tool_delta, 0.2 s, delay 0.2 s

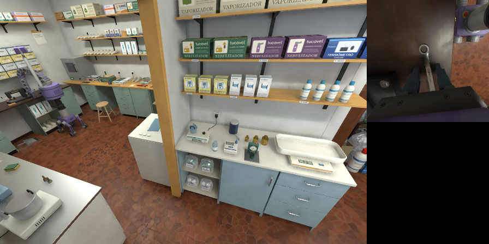R -3252 1099 3004, 0 100 0, 97 0 -25, 40. Base. Camera 1231, -4 54 84, 100 7 0

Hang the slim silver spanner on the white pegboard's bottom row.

R501501505499501500460 B500500500
